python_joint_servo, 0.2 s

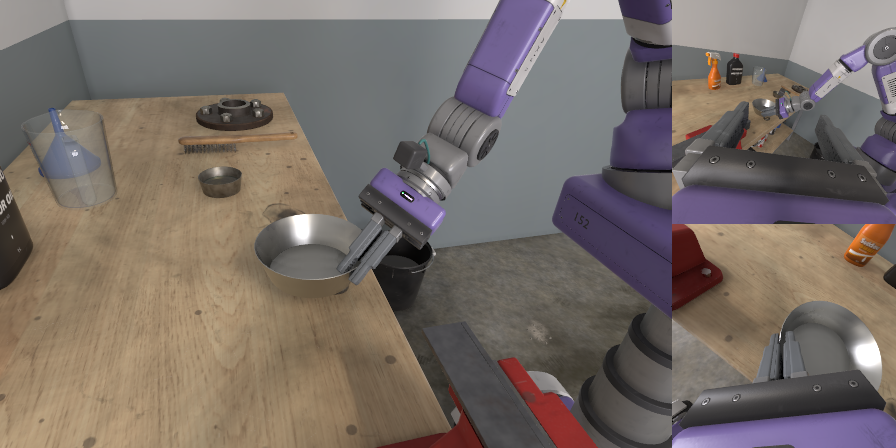R joints -34 49 -33 120 154 34 -10, 554 -41 68, 71 32 -63, 63 -69 35, 8. L joints 49 3 -2 124 62 91 46, 337 266 313, 50 -87 -7, -86 -50 13, 94. Torso joints 274. Camera 678 347 389, -21 -82 -53, -97 24 3
right.servo_j([-0.592, 0.858, -0.578, 2.088, 2.682, 0.593, -0.180])
right.gripper.move(0.008)
left.servo_j([0.849, 0.055, -0.041, 2.160, 1.083, 1.595, 0.804])
left.gripper.move(0.094)
torso.move(0.274)

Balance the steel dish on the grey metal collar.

right.servo_j([-0.628, 0.881, -0.604, 2.181, 2.739, 0.691, -0.226])
right.gripper.move(0.000)
left.servo_j([0.849, 0.056, -0.041, 2.160, 1.084, 1.593, 0.805])
